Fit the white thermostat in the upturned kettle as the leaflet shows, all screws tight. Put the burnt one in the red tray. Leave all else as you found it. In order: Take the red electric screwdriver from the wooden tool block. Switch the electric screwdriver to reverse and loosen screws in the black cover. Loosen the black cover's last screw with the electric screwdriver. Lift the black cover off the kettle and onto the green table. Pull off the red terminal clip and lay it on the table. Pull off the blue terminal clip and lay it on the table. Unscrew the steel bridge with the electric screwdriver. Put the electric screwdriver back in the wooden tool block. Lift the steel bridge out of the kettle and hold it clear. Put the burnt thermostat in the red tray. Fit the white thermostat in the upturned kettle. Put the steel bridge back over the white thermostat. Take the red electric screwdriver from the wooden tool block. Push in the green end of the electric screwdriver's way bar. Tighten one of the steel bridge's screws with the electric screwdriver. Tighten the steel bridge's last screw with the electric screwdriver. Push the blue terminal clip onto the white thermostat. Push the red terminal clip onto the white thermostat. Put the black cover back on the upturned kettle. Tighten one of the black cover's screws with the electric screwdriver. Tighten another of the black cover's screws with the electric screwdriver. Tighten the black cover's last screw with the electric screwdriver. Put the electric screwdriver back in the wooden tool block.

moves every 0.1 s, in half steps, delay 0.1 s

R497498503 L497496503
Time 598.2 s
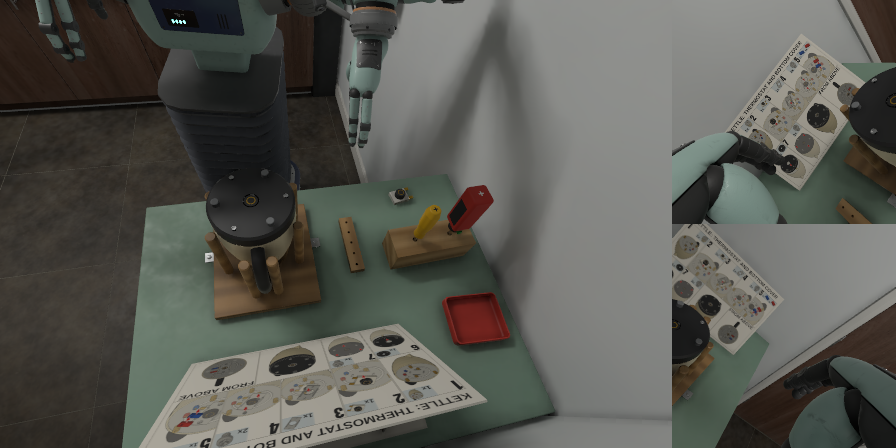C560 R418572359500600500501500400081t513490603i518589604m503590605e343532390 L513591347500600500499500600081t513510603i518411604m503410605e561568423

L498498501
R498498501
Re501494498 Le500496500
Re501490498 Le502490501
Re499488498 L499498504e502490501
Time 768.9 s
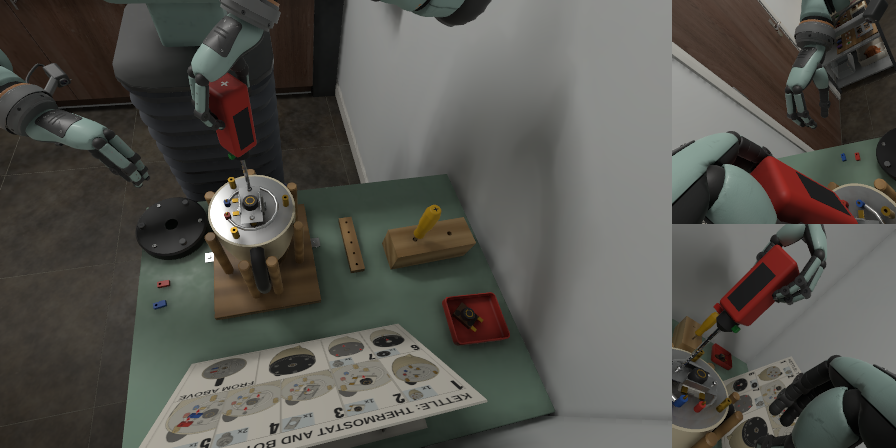C560 R433598318539591484583458464019t512523605i518555606m503555605e326576353 L468579333501600501563499578036t512488604i517439605m503439605e548555378

L501512504
L501512502
R502498501
Li501522493
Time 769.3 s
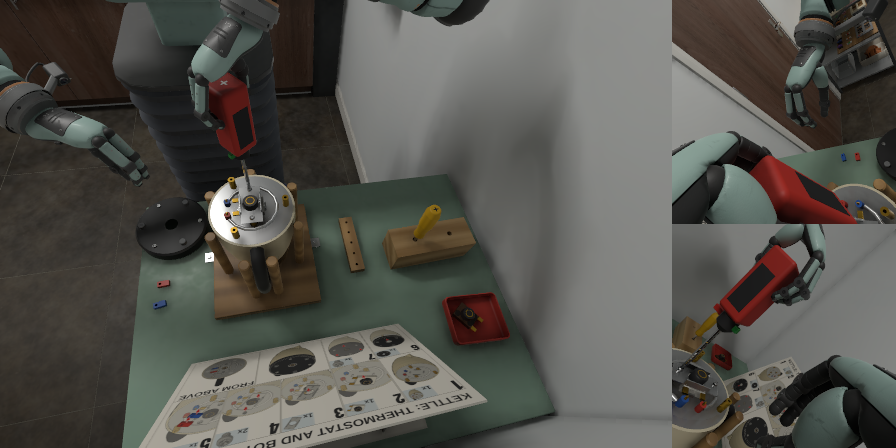C560 R433598319539591484583458464019t512523605i518555606m503555605e326576353 L468579333501600501563499578036t512488604i517440605m503439605e548556378

hold
L501512502
hold
hold
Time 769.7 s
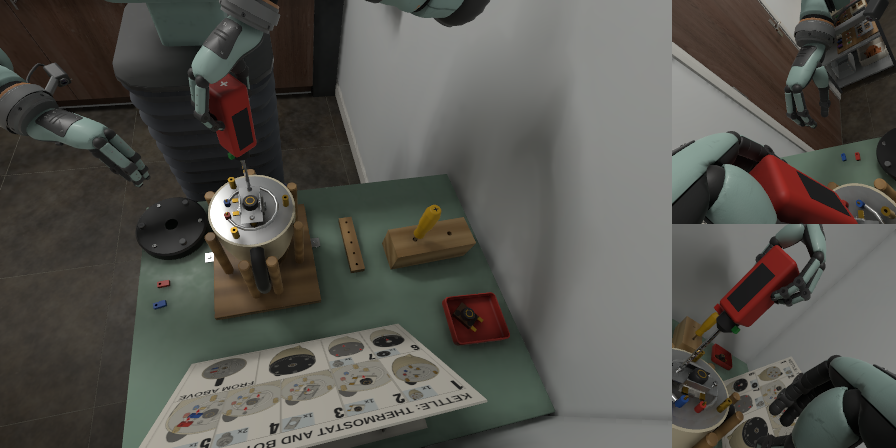C560 R433598319539591484583458464019t512523605i518555606m503555605e326576353 L468579333501600501563499578036t512488604i520440605m504439605e548556378

hold
hold
hold
hold
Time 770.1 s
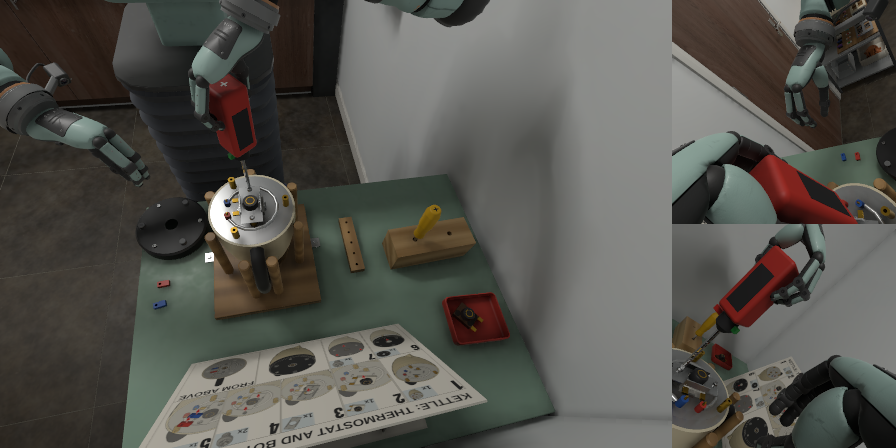C560 R433598319539591484583458464019t512523605i518555606m503555605e326576353 L468579333501600501563499578036t512488604i520440605m504439605e548556378

hold
hold
L501510502
hold
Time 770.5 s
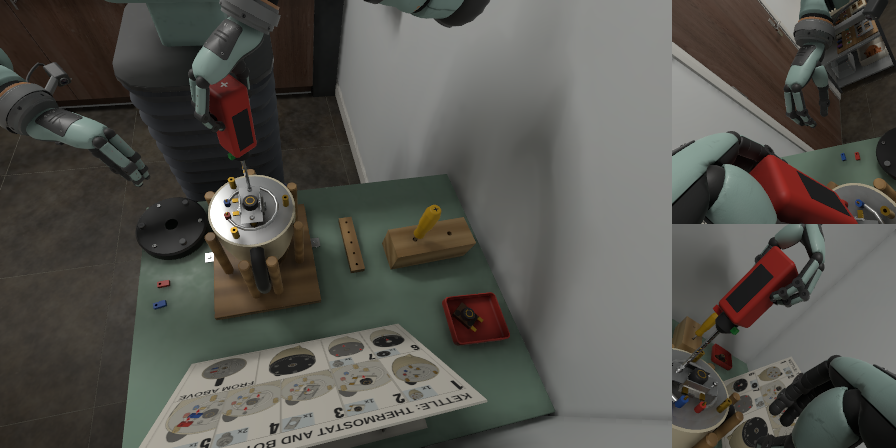C560 R433598319539591484583458464019t512523605i518555606m503555605e326576353 L468580333501600501563499578036t512488604i520440605m504439605e548556378

L499510502
hold
L501510502
L501510502
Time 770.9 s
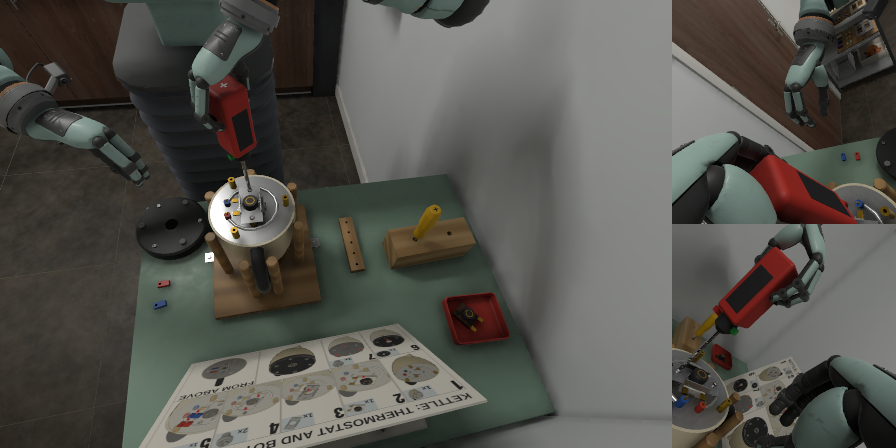C560 R433598319539591484583458464019t512523605i518555606m503555605e326576353 L468580333501600501563499578036t512488604i520440605m504439605e548556378

hold
hold
hold
hold
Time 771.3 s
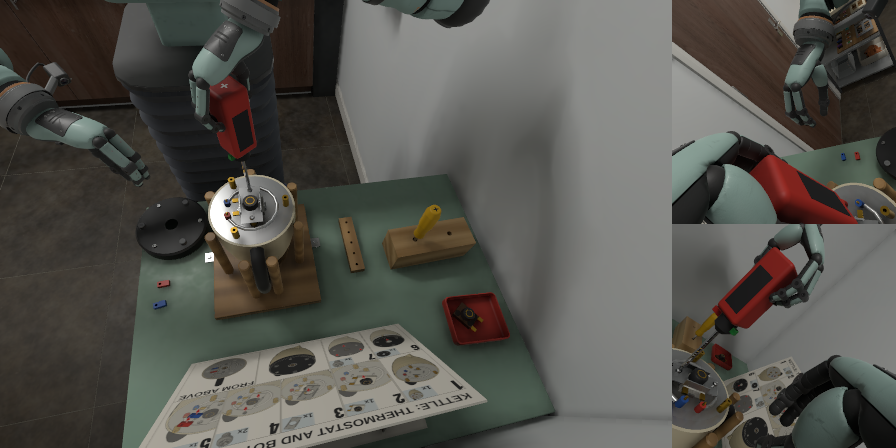C560 R433598319539591484583458464019t512523605i518555606m503555605e326576353 L468580333501600501563499578036t512488604i520440605m504439605e548556378

hold
L501510502
hold
hold
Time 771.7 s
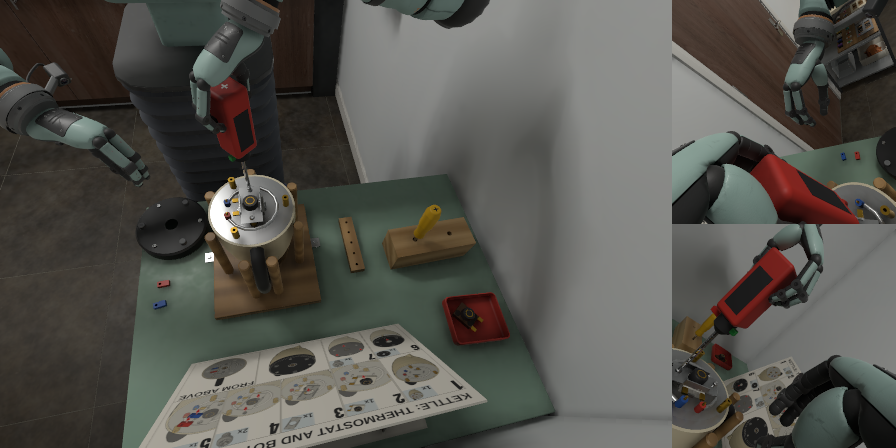C560 R433598319539591484583458464019t512523605i518555606m503555605e326576353 L468580333501600501562499578036t514488605i519440605m504440605e548556378

hold
hold
Lt494464489m500508498
Lt490464488m500506498
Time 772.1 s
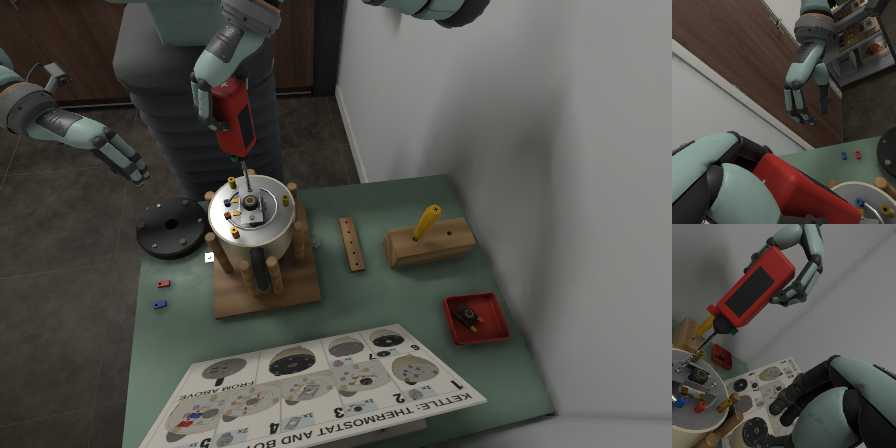C560 R433598319539591484583458464019t512523605i518555606m503555605e326576353 L468580333501600501562499579034t523489604i518440605m503444604e548556378

Lt487464488i499523492
L494508505t485464488i500522492
hold
Lt483464488i501524492m501506498
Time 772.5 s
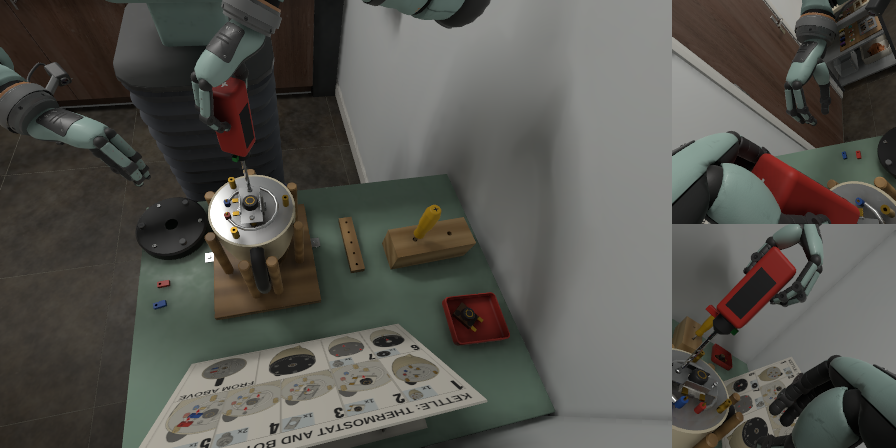C560 R433598319539591484583458464019t512523605i518555606m503555605e326576353 L468580333501600501561499579034t523488604i516439605m503443604e548556378

L498506501500502500500
L499500502500490500500t482464487m502506498
L499494502500478500500e494494492
L498492501500472500500t483465487m502508497
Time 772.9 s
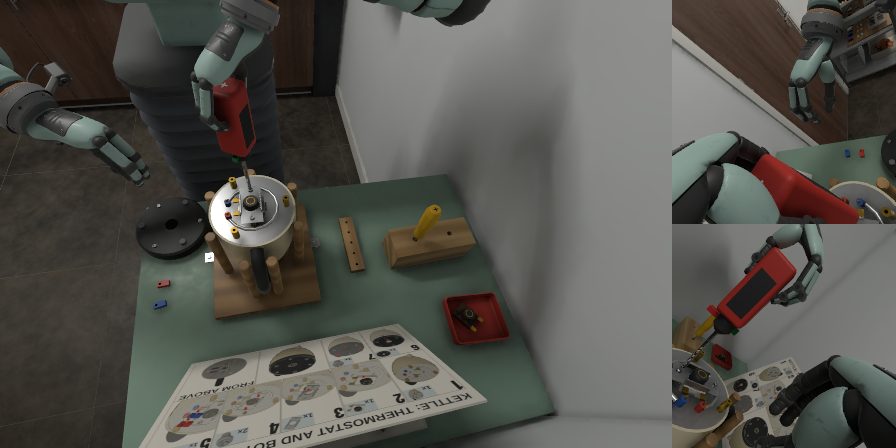C560 R433598319539591484583458464019t512523605i518555606m503555605e326576353 L468580333501600501555499584035t519487604i515439605m503441605e548555378

L498492501500472500500
L498492501500470500500
L499492502500470500500t490466488m501512496
L501492504500470500500
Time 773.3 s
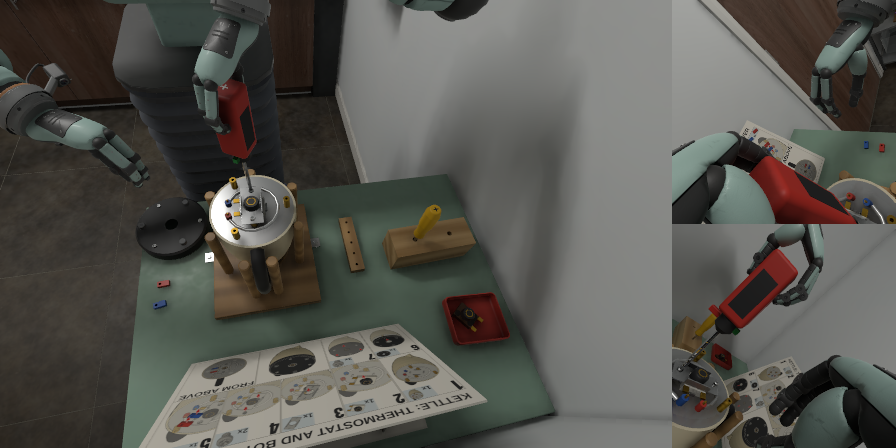C560 R433598318539591484583458464019t512523605i518555606m503555605e326576353 L468580333500600501532499595036t509487604i516439605m504438605e546551374

L501490504500470500500
L501490502500470500500t498467490i501523493
L501490504501468498500t502468490
L501488504501468498500t505467491i499520493m499514496
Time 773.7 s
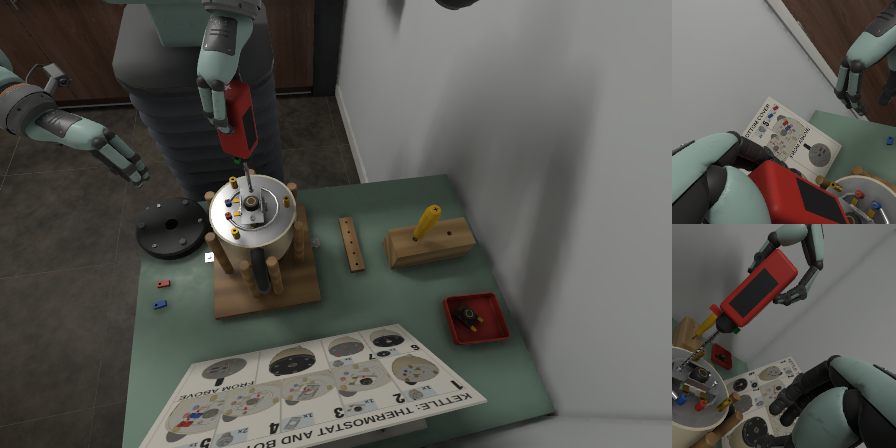C560 R433598318539591484583458464019t512523605i518555606m503555605e326576353 L468580332499600501506499600034t500487603i519442605m505438605e544546371

L501488504500472500500t507467491i497517494
L500492506501482498500t512468491m498515495e487484488
Lt515468492i498517494
Lt516467492
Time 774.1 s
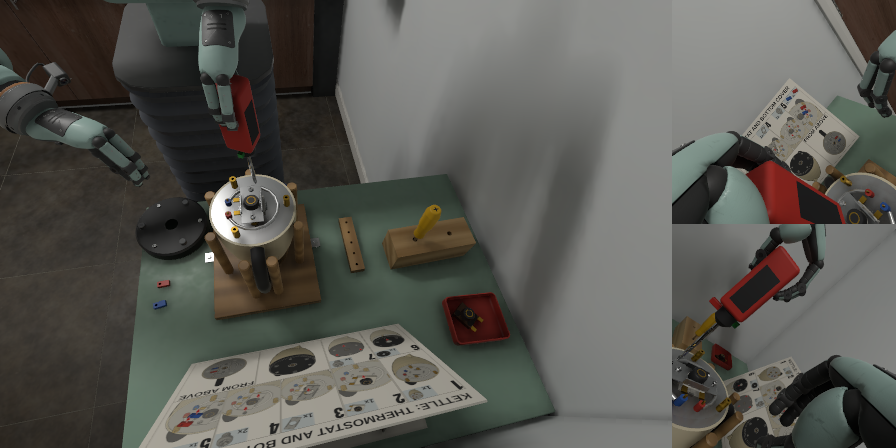C560 R433598319539591484583458464019t512523605i518555606m503555605e326576354 L468579333500600500489500599033t497486602i519443605m505438606e540539367

L502496501t515467492
Lt514466491i499519493
hold
hold
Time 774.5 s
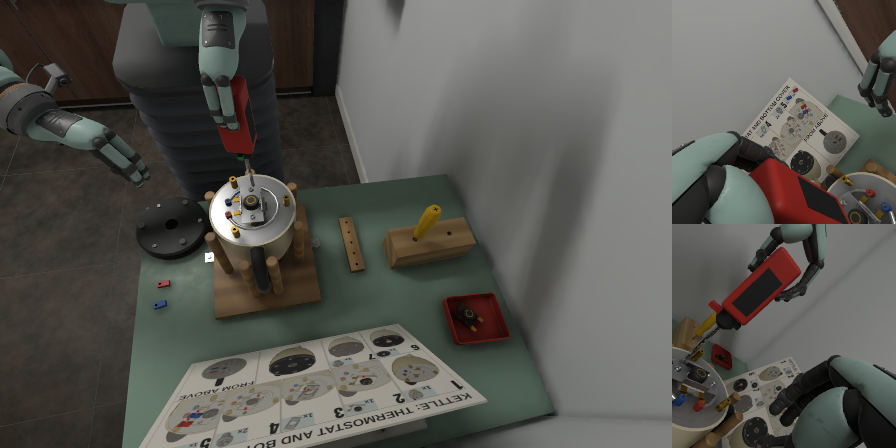C560 R433598318539591484583458464019t512523605i518555606m503555605e326576353 L468579333500600501489499599035t505488604i519441605m504439605e540539367

L499496504t509464489m499513495e499532498
Le493562496
Le489572497
Le486564498
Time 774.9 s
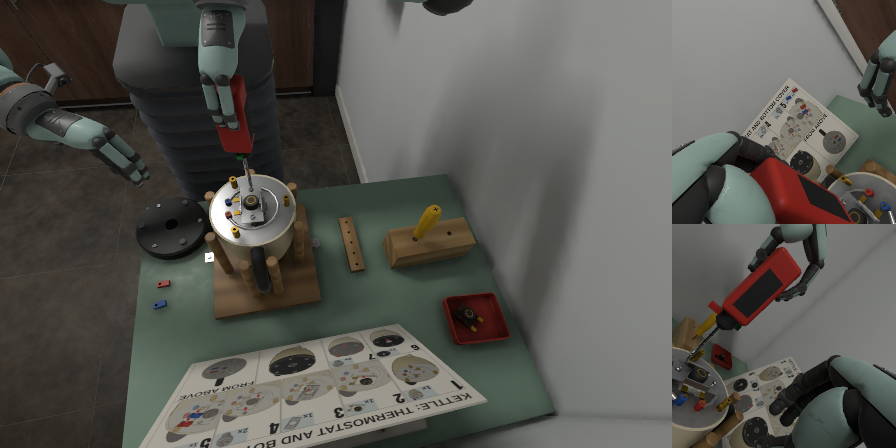C560 R433598319539591484583458464019t512523605i518555606m503555605e326576353 L468579333500600501489499599036t508488604i520441605m503439605e539546366

L499496504500500500500t508464489m500512496
L499496504
hold
hold
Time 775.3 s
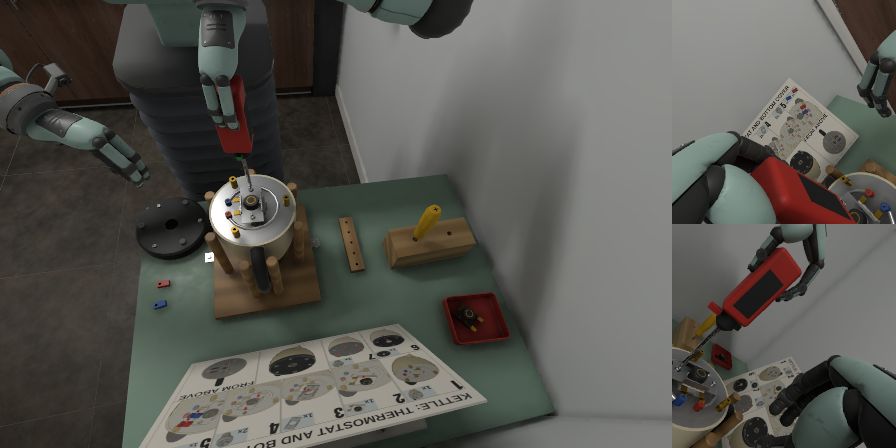C560 R433598318539591484583458464019t512523605i518555606m503555605e326576353 L468579333500600501489499599036t510489604i520441605m503439605e537554366

hold
L502484501502500501500
L502472499501504502500
L502476492499516502500e500522506
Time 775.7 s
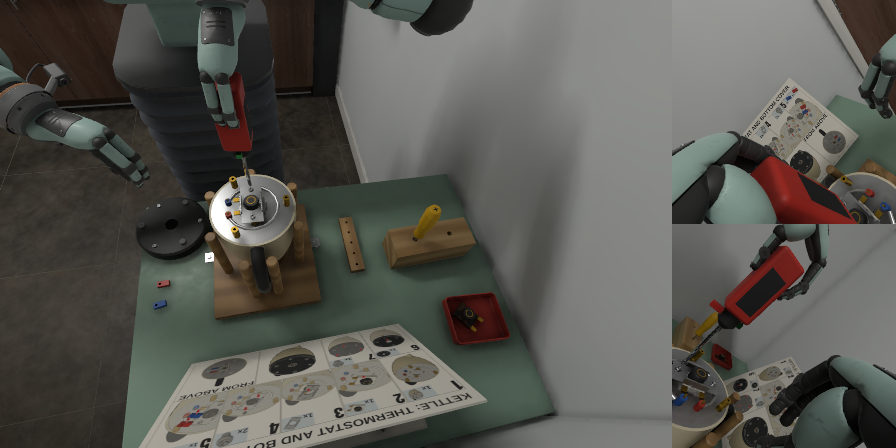C560 R433598318539591484583458464019t512523605i518555606m503555605e326576353 L468577333499600502489498599036t510489604i520441605m503439605e537553366

L502486486500526500500e497550510
L503492482500532500500t507463489
L505496483500532500500
L506496481500532500500
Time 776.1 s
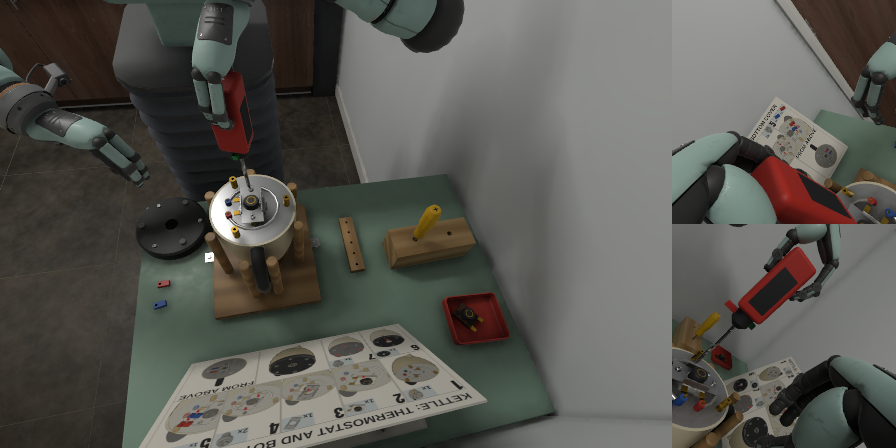C560 R433598319539591484583458464019t512523605i518555606m503555605e326576353 L469575329499600502510498599036t511489605i520441605m503440605e537561368

L504496480500532500500
L503496482498532499500e485542508
L503496482498532499500e484538506
L505496483500532500500e484530504
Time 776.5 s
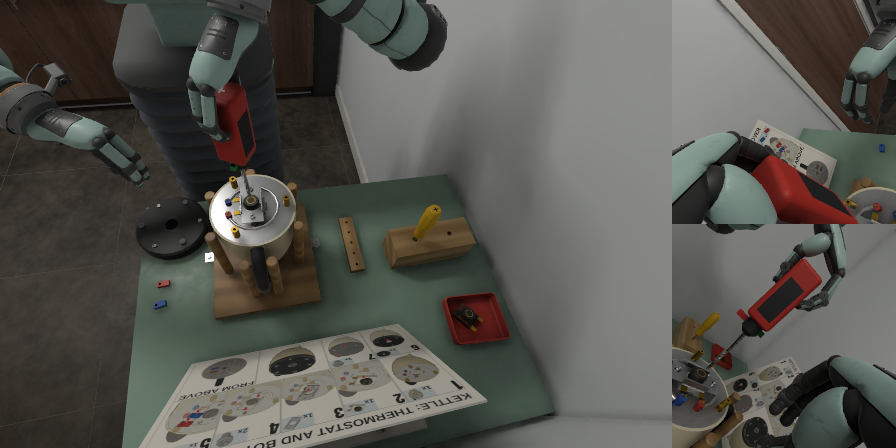C560 R433598318539591484583458464019t512523605i518555606m503555605e326576353 L470575324500600502534498594036t512488605i520440605m503440605e535570370

L505496483500532500500
L504498480498532499500
L503500482498530499500
L503506490501520498500
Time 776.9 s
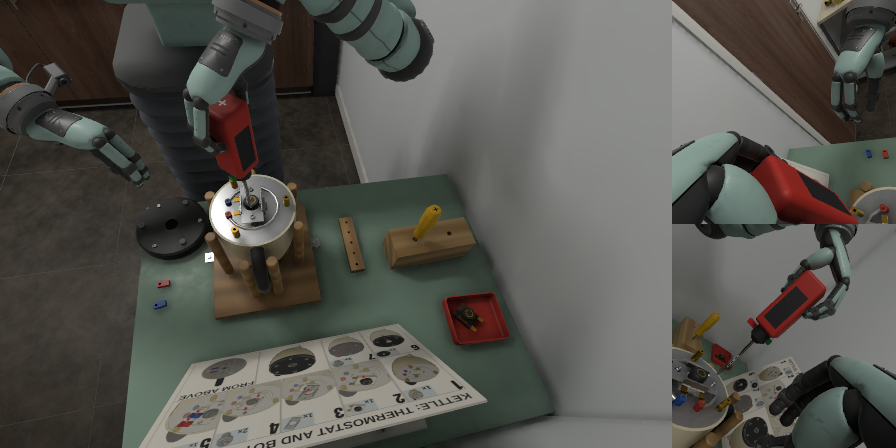C560 R433598318539591484583458464019t512523605i518555606m503555605e326576353 L471575319500600502557498582036t513488605i520440605m503440605e532575371

L501510496500510500500
L499506502
hold
Lt504464488i497522492
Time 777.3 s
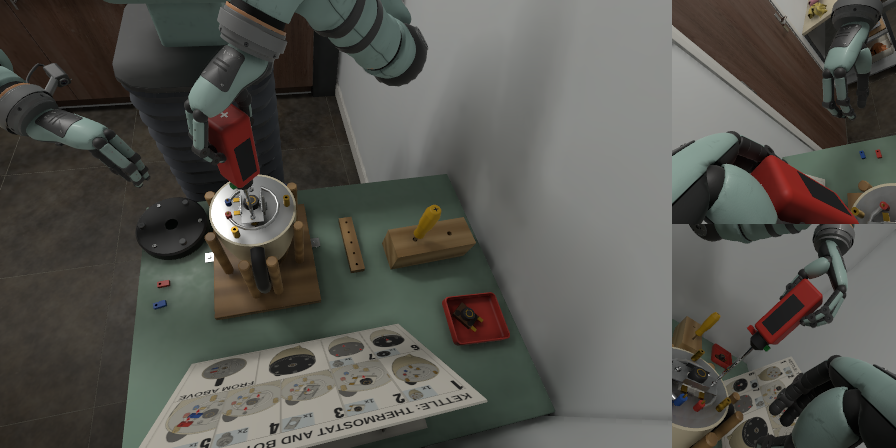C560 R433598318539591484583458464019t512523605i518555606m503555605e326576353 L471577318501600502563498578036t513488605i520440605m503440605e530578371

hold
hold
L500496500
L500498500
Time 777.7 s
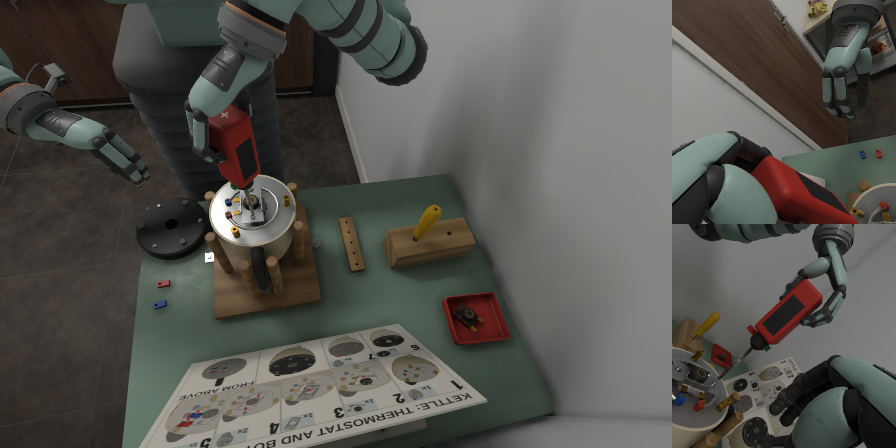C560 R433598318539591484583458464019t512523605i518555606m503555605e326576353 L471577318501600502562498578036t513488605i516440605m503440605e530578371

L499502502t502465489
L501504502
hold
hold
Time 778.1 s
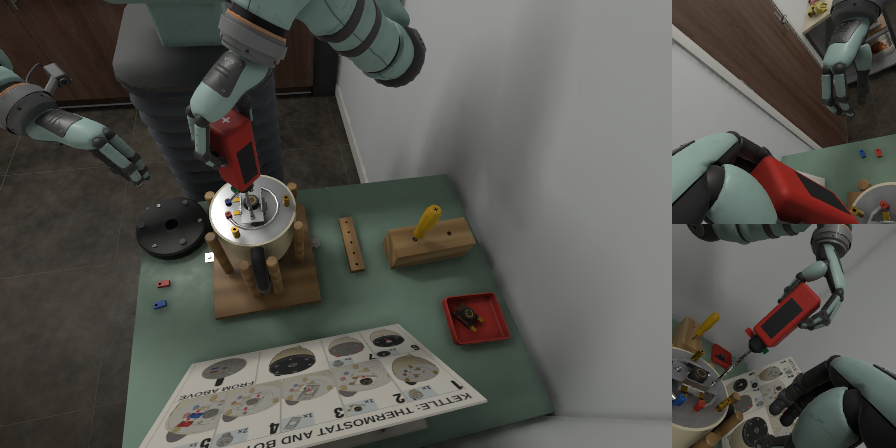C560 R433598318539591484583458464019t512523605i518555606m503555605e326576353 L471579317501600502562498578036t512488605i516440605m503440605e530579372

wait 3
L499504502t501465489i501523492
L499512504
L501512504
L502512501i499521493
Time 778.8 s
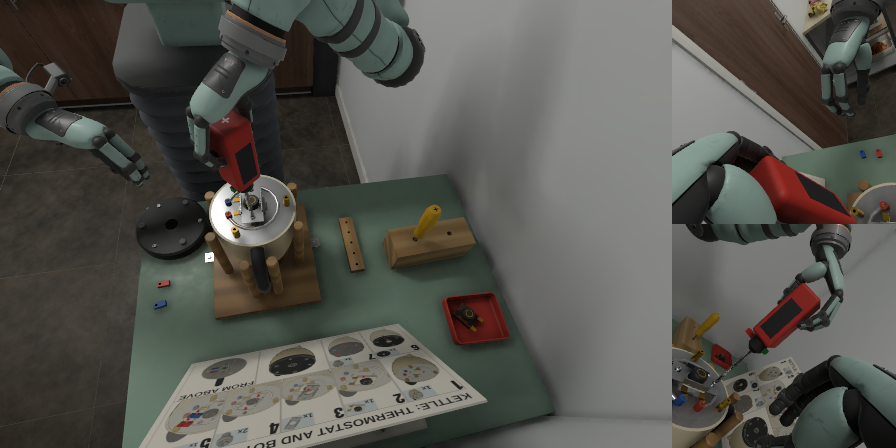C560 R433598319539591484583458464019t512523605i518555606m503555605e326576353 L471579318500600502562498578036t510488604i519440605m503439605e530580372

hold
hold
Lt507465489
hold
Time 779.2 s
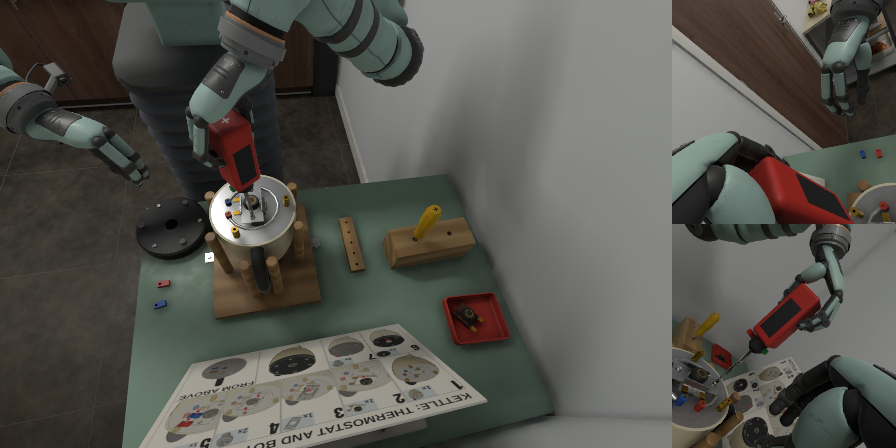C560 R433598319539591484583458464019t512523605i518555606m503555605e326576353 L471579317501600502562498578035t507488604i520441605m504439605e529580372

hold
hold
Lt508464489
L501510502
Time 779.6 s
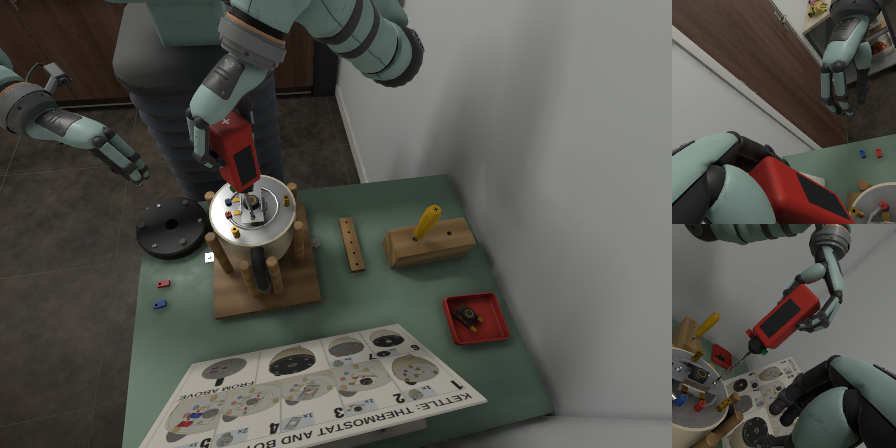C560 R433598319539591484583458464019t512523605i518555606m503555605e326576353 L471580317501600502562498578036t508488604i520441605m504439605e529580372

hold
hold
L504510501
hold
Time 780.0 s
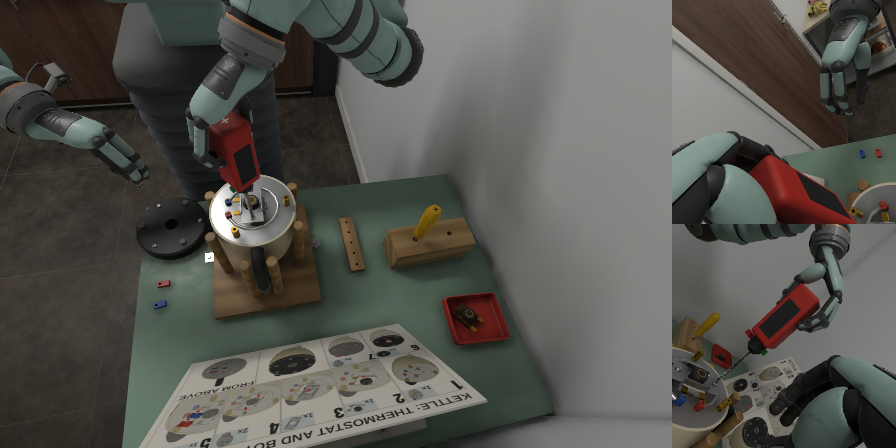C560 R433598319539591484583458464019t512523605i518555606m503555605e326576353 L471580318501600502562498578036t510488604i520441605m504439605e529580372

hold
hold
hold
hold
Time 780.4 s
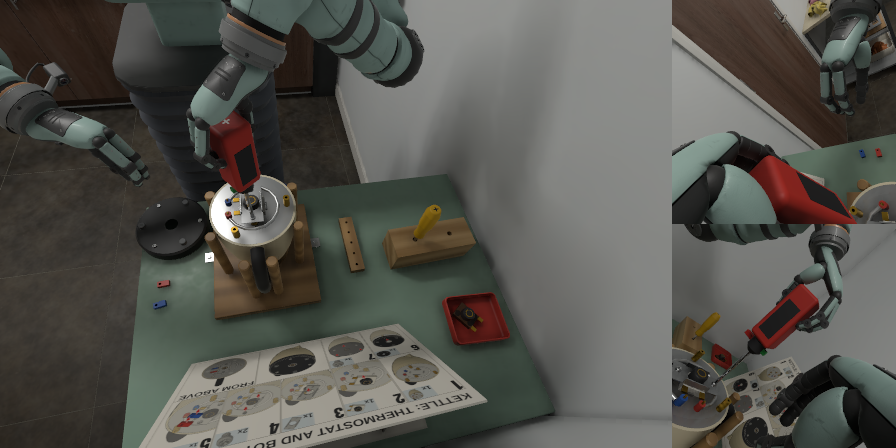C560 R433598319539591484583458464019t512523605i518555606m503555605e326576353 L471580317501600502562498578036t510488604i520441605m504439605e529580372

hold
L501508502
Lt507464489
L501508502
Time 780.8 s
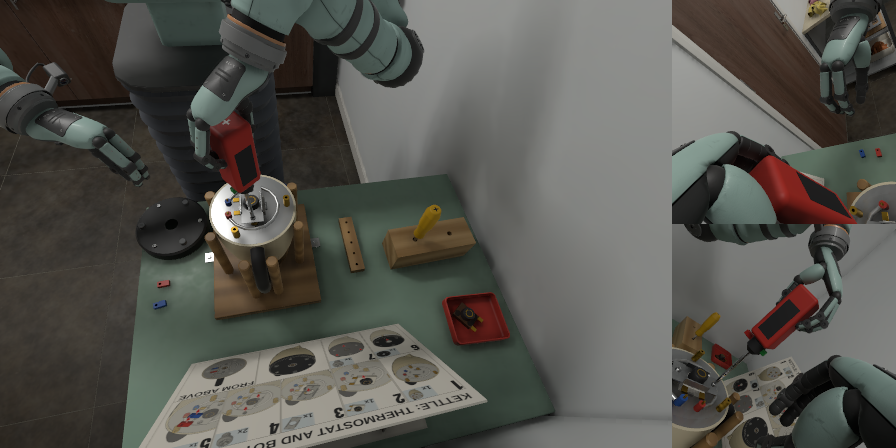C560 R433598319539591484583458464019t512523605i518555606m503555605e326576353 L471580317501600502562498578036t510488604i520441605m504439605e529580372

hold
hold
hold
L501508502
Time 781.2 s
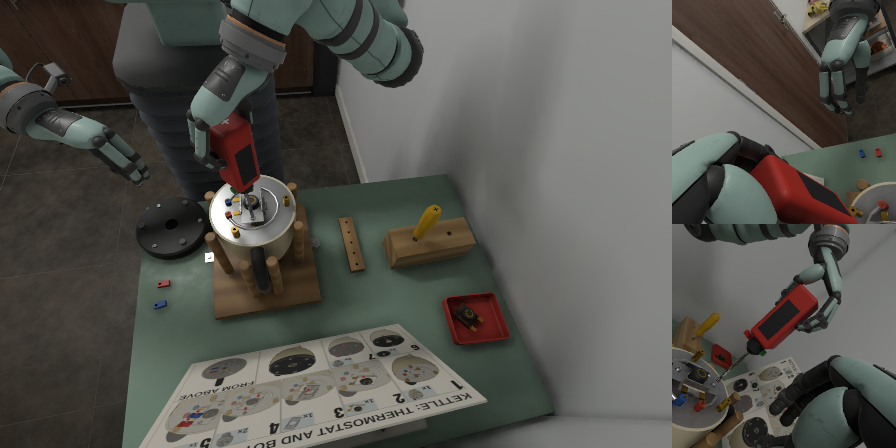C560 R433598319539591484583458464019t512523605i518555606m503555605e326576353 L471580318501600502562498578036t512489604i520441605m504440605e529580372

hold
hold
hold
L504508501
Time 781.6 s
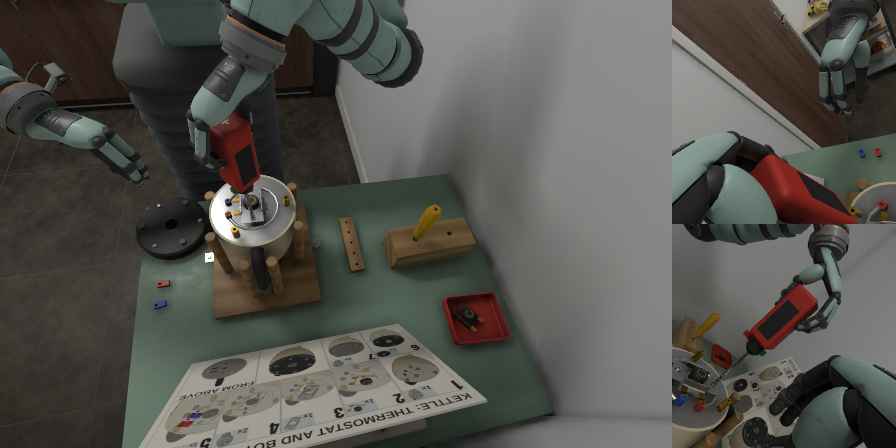C560 R433598319539591484583458464019t512523605i518555606m503555605e326576353 L471580318501600502562498578036t512489604i520441605m504440605e529580372

Le493514504
L501508502
Lt497463489m500508498
hold
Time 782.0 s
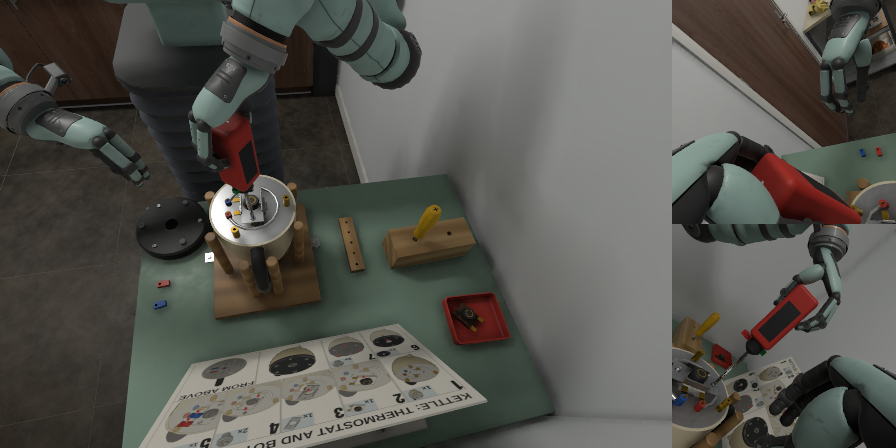C560 R433598319539591484583458464019t512523605i518555606m503555605e326576353 L471580317501600502562498579035t520489604i519440605m503443604e529581372

Lt492463489i498522493m501506498
Lt490463489
Lt487464488
L497504503502500499500t485464488i501523492
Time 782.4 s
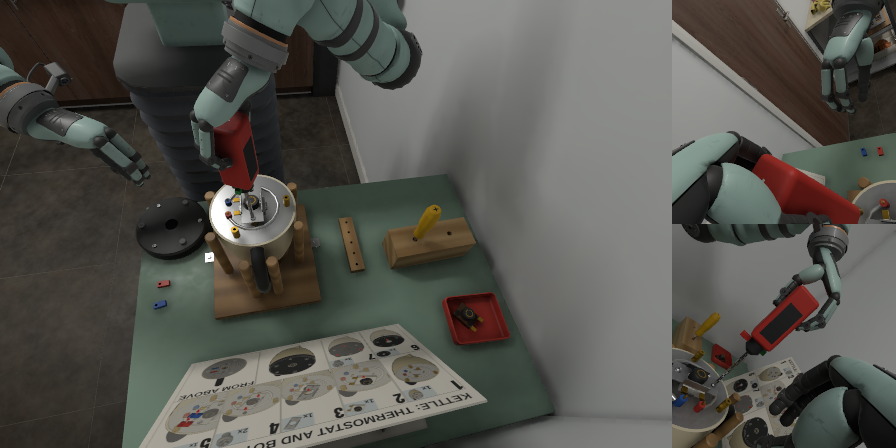C560 R433598319539591484583458464019t512523605i518555606m503555605e326576353 L471580317501600502561498579033t525488604i516440605m503444604e529581372

L498498501501488498500t484464488i502524492
L498494501500476500500t483464488
L499492502500470500500
L501492502500470500500t485464487i500523492
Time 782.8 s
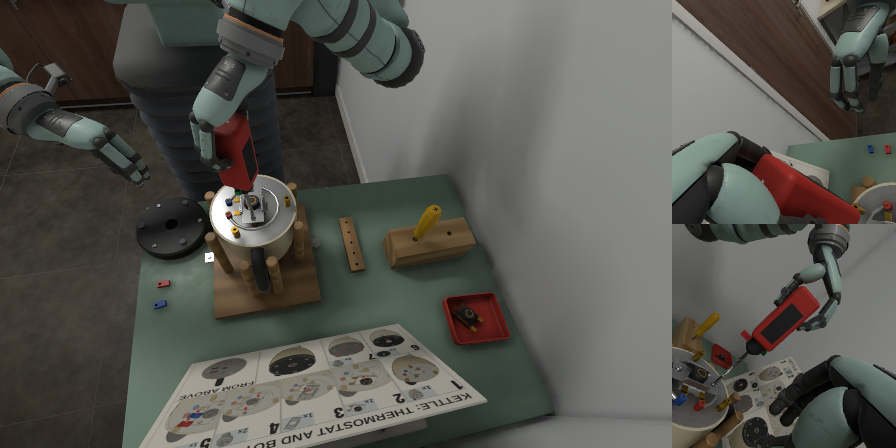C560 R433598318539591484583458464019t512523605i518555606m503555605e326576353 L471580317501600502551498586035t520488605i517439605m503442604e530579372

L501492502500470500500e500490494
L501490502500470500500m500510496
L501490502500470500500t493465488m500512496
L503490503500470500500
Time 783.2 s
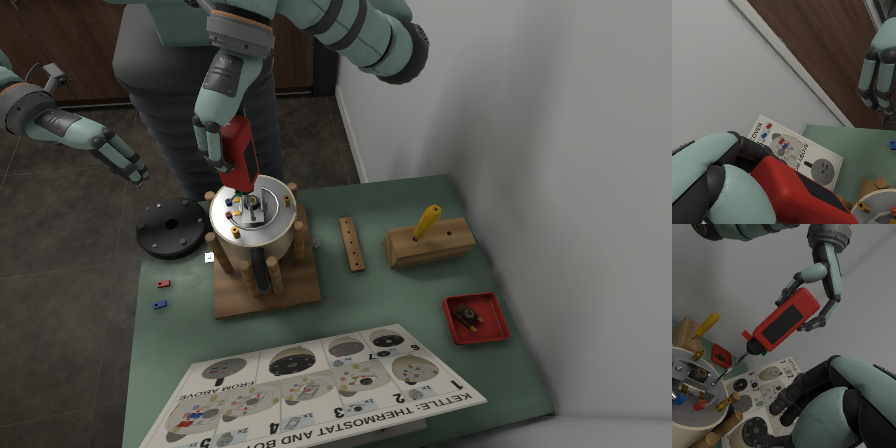C560 R433598318539591484583458464019t512523605i518555606m503555605e326576353 L471580317500600502527498596036t510487604i519439606m504439605e530576370

L503488503500470500500t499467489
L503488503500468500500
L503486505500468500500t505467490i498521493m500515495e498470485
L501488504500474500500t509467491i498519494e496476486
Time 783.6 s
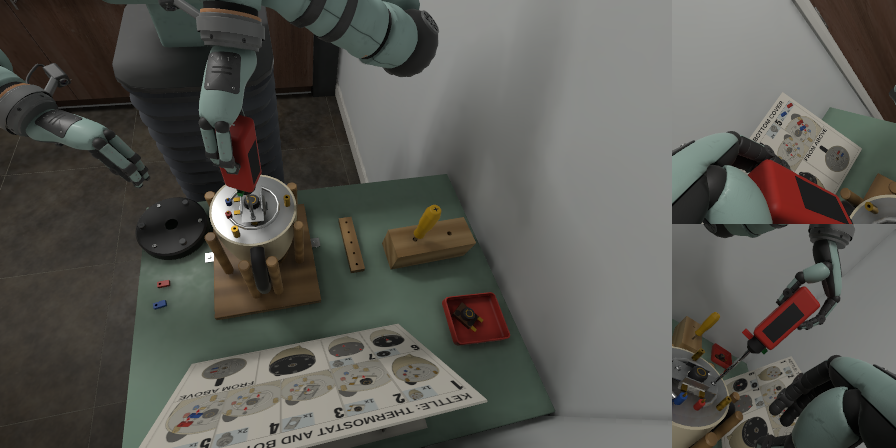C560 R433598318539591484583458464019t512523605i518555606m503555605e326576353 L472579317499600502501498600034t501487603i520442605m504438606e532570368

L499494502500486500500t514467492e498486491
Lt515467492
hold
L501496502t512466490
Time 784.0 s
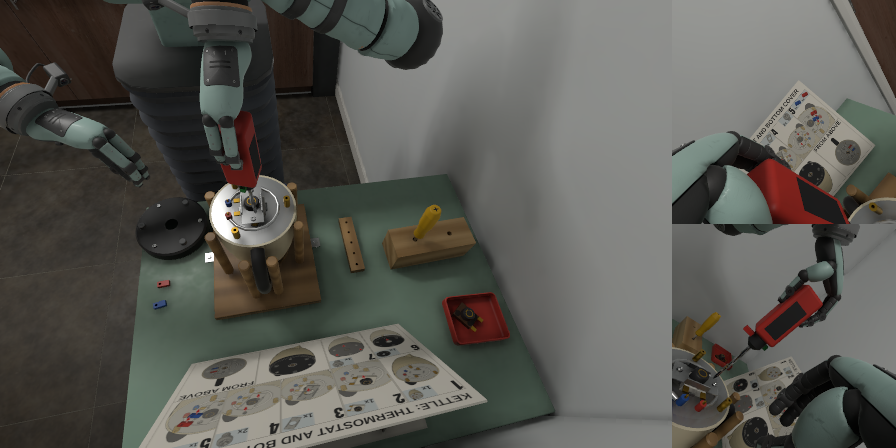C560 R433598319539591484583458464019t512523605i518555606m503555605e326576353 L472579317499600502489498599035t502487603i520442605m505438606e531567366

hold
Lt510465490
hold
R499498502500502500500 Lt510464489i497520493m499513495
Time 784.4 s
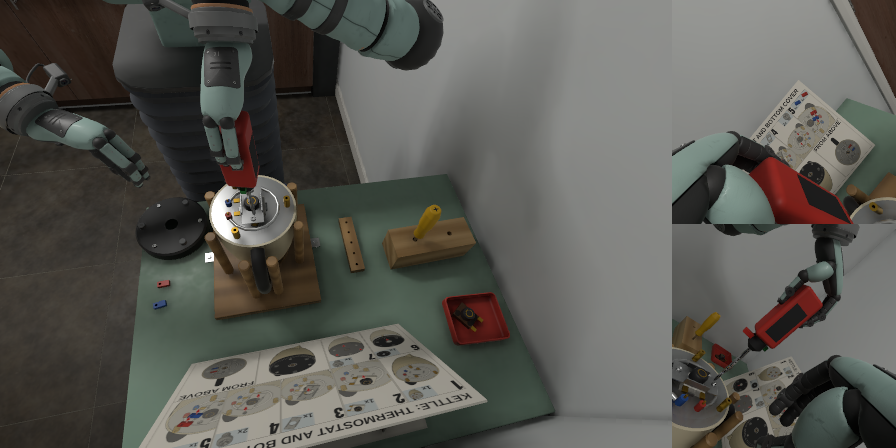C560 R433598318539591484583458464019t512523605i518555606m503555605e326576353 L472579317499600502489498599035t506488604i520441605m504439605e532567366

R495504490503512505500 L503482505
R490512478507522511500 L507468506500502500500
R488514471511528512500 L524470511500514500500
R488516469513530512500 L542482519500528500500
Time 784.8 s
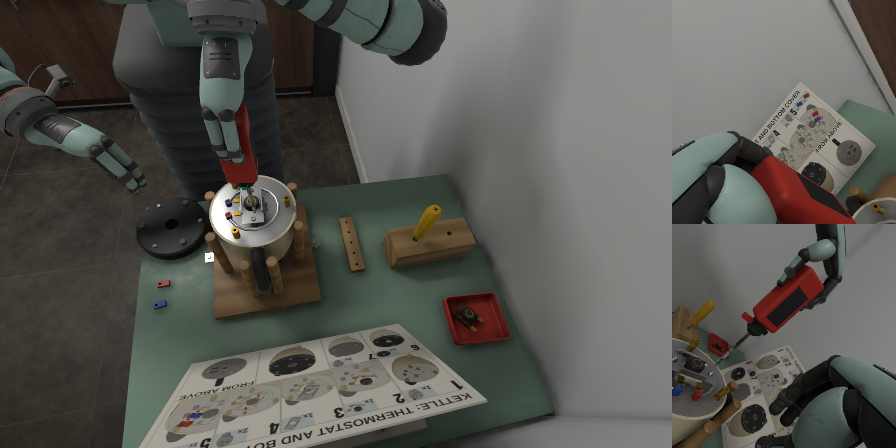C560 R432600316534593483581462455019t512523605i518555606m503555605e328577353 L472576317499600502489498599036t511489604i518440605m503440605e533564366

R490516472512530514500 L554488522500534500500e530540545
R488516471511530514500 L558488524500536500500e528540546
R488516469511530514500 L558488524501536498500e528532546
R486518469512528514500 L556488523502536499500t503464488i500522492m501511496e525524541
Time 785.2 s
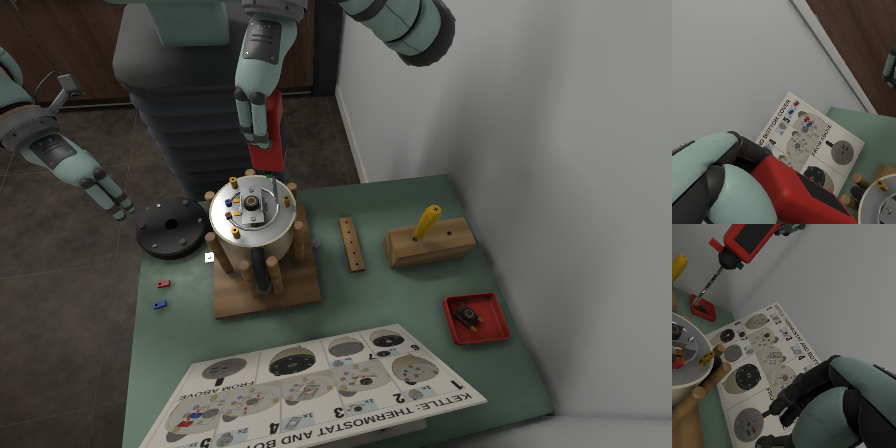C560 R428604308521597486571475434019t512523605i518555606m503555605e332579351 L483573321499600502514499599036t512489605i517440605m503440605e539571375

R483520468512528514500 L556488523502536501500e523522540
R481526465512530514500 L554490522500534500500e520518537
R485530466511530512500 L554488522501534498500e519510533
R488534471511528512500 L556488523502536499500e518506530
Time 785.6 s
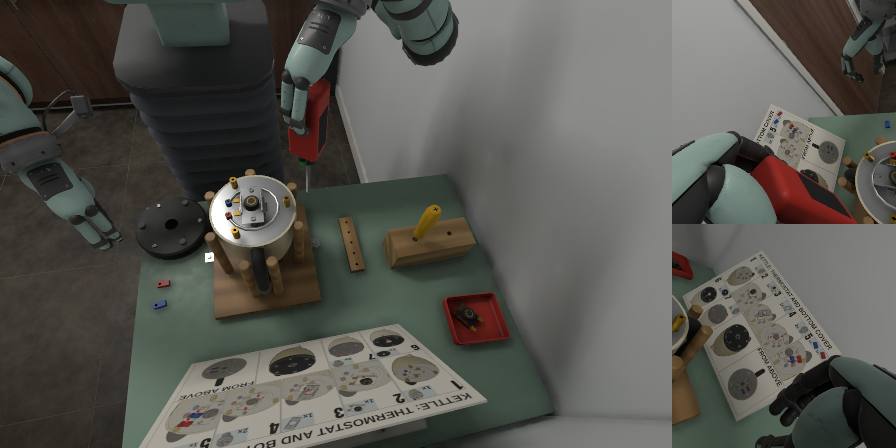C560 R424610301508599493556490418019t512523605i518555606m503555605e338579347 L496571326500600502541499591036t510488604i519441605m504440605e545576384

R489540480509522511500 L554488522502534499500
R491546487504514507500 L550488521501532498500
R494562492 L537490517500526500500
R495578494500502500500 L524492511502516501500
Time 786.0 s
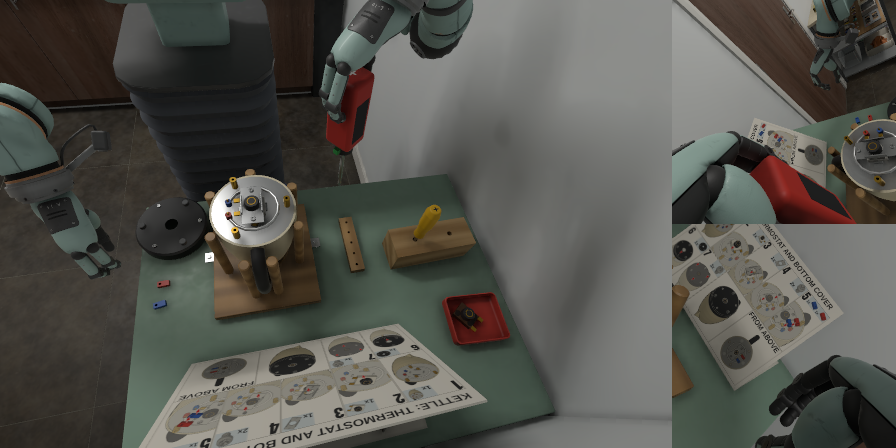C560 R422620295500600500542499409019t512523605i518555606m503555605e343582346 L509570331501600502563498577036t510488604i519441605m504440605e549577391

R493588496 L510494507502508499500t506464489i498521492
R495592496 L501494504501502498500
R495594496
R495594496
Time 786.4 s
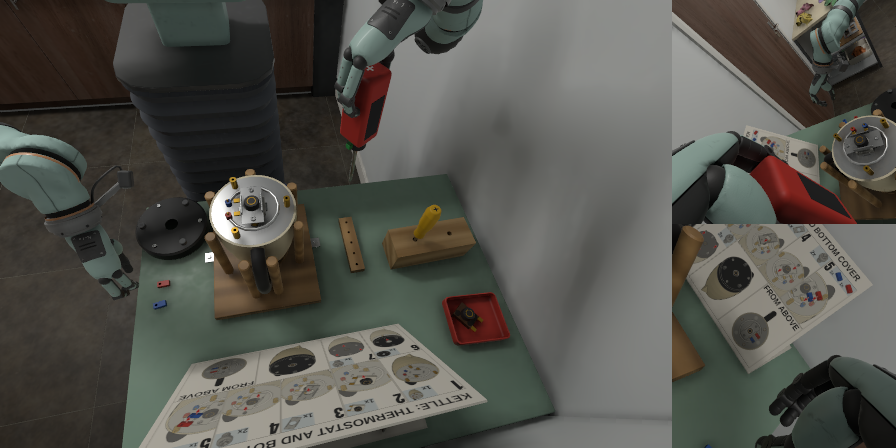C560 R421639294500600500541500409019t512523605i518555606m503555605e346590350 L512569332501600502569498572036t510488604i519441605m504440605e550576393

R497592497e526524512
R497586497e527522508
R496564499e525518507 L498496501
R498540501e517512505
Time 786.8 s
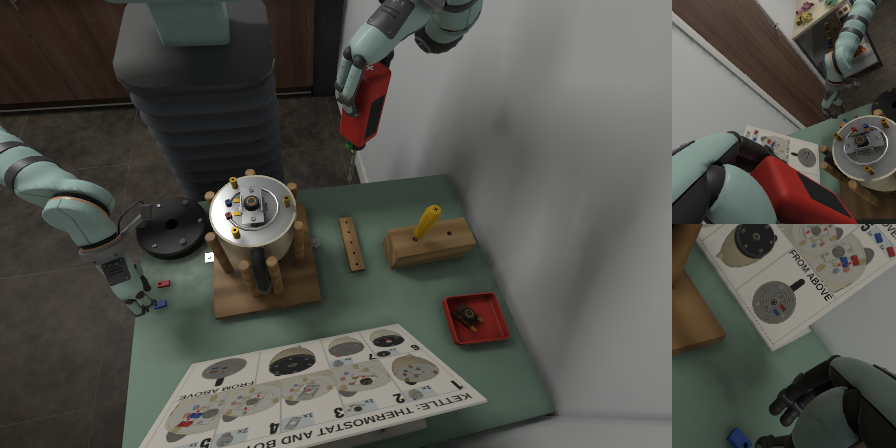C560 R421661292500600500541500409019t512523605i518555606m503555605e351596353 L512569332501600502569498572036t511488604i519440605m504440605e550576393

R499518502
R498504501
hold
hold
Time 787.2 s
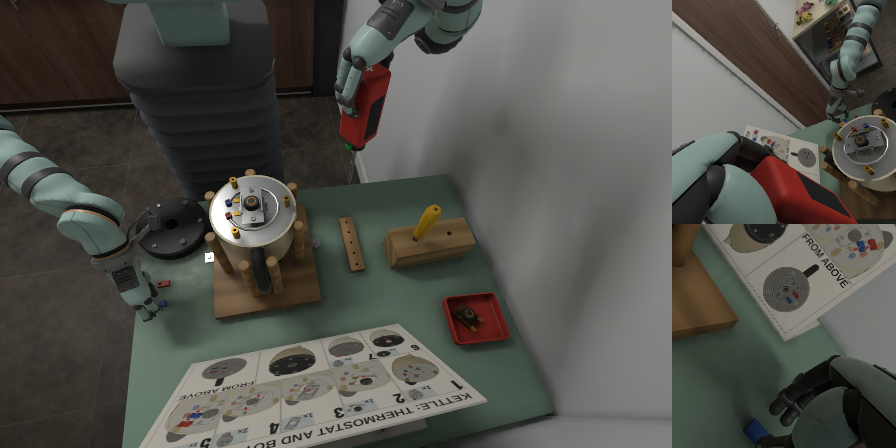C560 R421667292500600500541500409019t512523605i518555606m503555605e353597354 L512569332501600502569498572036t511488604i519440605m504440605e550576393

hold
Lt507464489i498521493m499512496
hold
R498496501
hold
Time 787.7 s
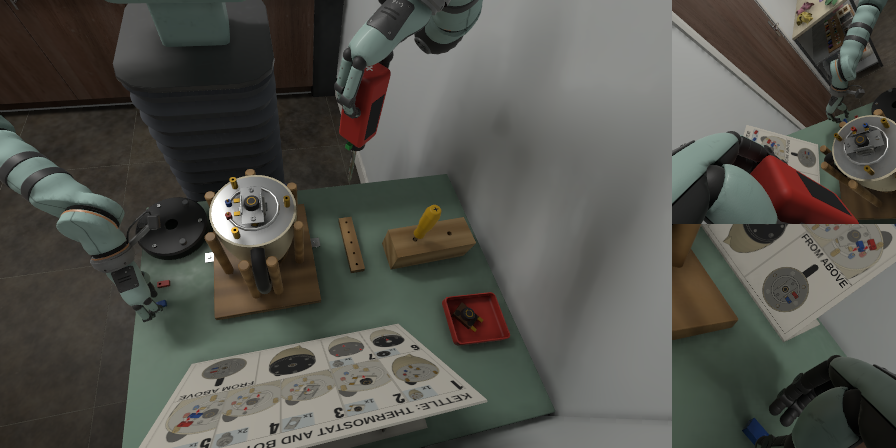C560 R421667292500600500541499409019t512523605i518555606m503555605e353597354 L512569332501600502569498572036t513489605i519440605m503440605e550576393

hold
R498504501500502500500
R498512501 Lt503464489m501510497
R499512502500502500500
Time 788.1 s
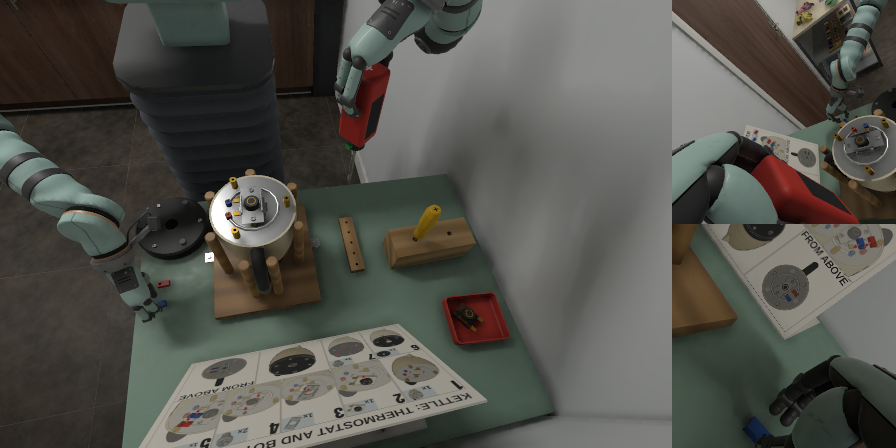C560 R420668292500600500540500409019t512523605i518555606m503555605e354597354 L512569332501600502569498572036t513489605i519440605m503440605e550576393

R499512502499504502500
R499512502
R499512502500502500500
hold
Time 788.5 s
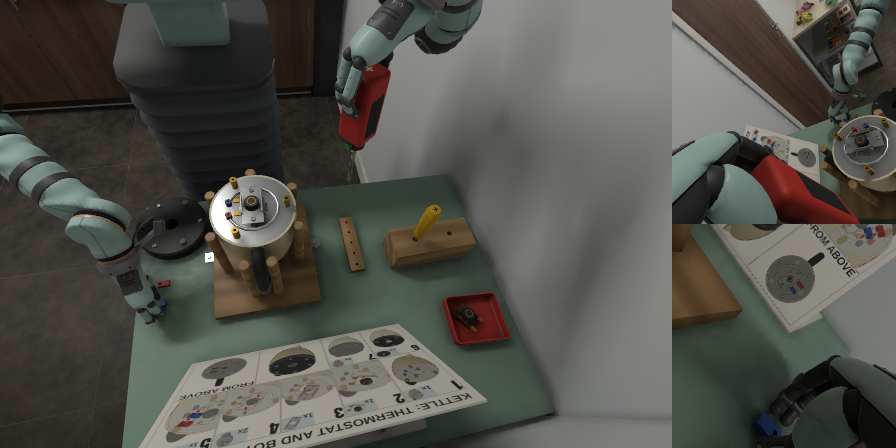C560 R420671292499600500539500408019t512523605i518555606m503555605e356599355 L512569332501600502569498572036t512489604i519440605m504440605e550576393

L496494501
Rt501504500i500496500m500497500
Rt501506500i500494500m500495500
Rt500506500i500493500m500495500
